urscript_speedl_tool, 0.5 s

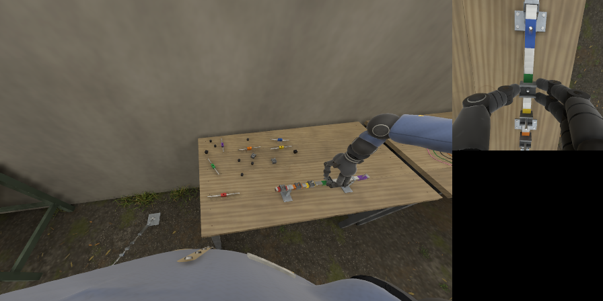R 540 708 396, 0 100 1, 12 1 -99, 28, tips 0 -25 176, 15 25 178, -15 25 178. Base. Camera 832, 0 77 64, 100 1 0

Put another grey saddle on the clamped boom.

speedl(in_tool([0.001, 0.001, 0.023, 0.00, 0.00, 0.00]), a=5)
rq_move(234)
set_thumb([0.000, 0.000, 0.000])
set_index([0.000, 0.000, 0.000])
set_middle([0.000, 0.000, 0.000])
set_base([0.000, 0.000, 0.000])
